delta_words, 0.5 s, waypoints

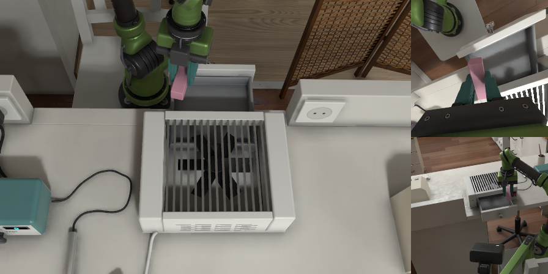R -8 728 499, -3 100 -9, 97 1 -23, 25. Camera 842, 5 89 44, 100 -5 0

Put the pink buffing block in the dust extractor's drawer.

R right 59 down 39 near 9 ccw 14 tipright 1 close 3
